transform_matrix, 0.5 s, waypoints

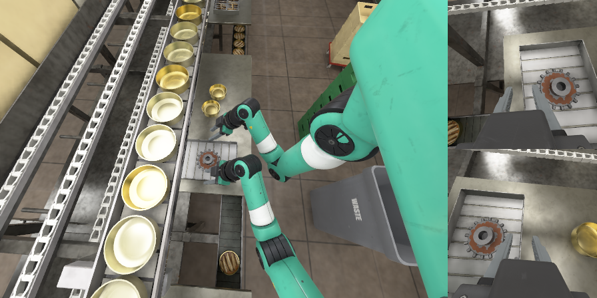R 281 -362 1048, 56 0 -83, 0 -100 0, 37. L 280 -166 1048, 56 0 -83, 0 -100 0, 37. Base. Camera 204 -56 1663, 3 -36 -93, -100 -7 0
right matrix: 0.828 -0.001 0.561 0.281 0.000 -1.000 -0.002 -0.362 0.561 0.002 -0.828 1.048; gripper: 0.037
left matrix: 0.827 0.002 0.562 0.280 0.002 -1.000 0.000 -0.166 0.562 0.001 -0.827 1.048; gripper: 0.037
base: 0.000 0.000 0.000

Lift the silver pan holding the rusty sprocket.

right matrix: 0.828 -0.001 0.561 0.278 0.000 -1.000 -0.002 -0.362 0.561 0.002 -0.828 0.971
left matrix: 0.827 -0.006 0.562 0.278 -0.005 -1.000 -0.004 -0.165 0.562 0.000 -0.827 0.971
